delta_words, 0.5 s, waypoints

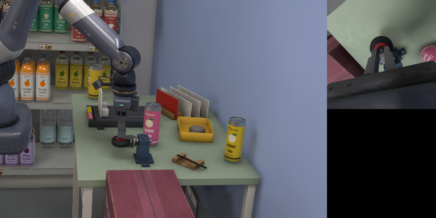R -74 622 1497, 0 100 0, 5 0 100, 15. Base. Camera 712, 3 34 94, 100 -8 0

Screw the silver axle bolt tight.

R up 1 away 1 ccw 64 B500500500
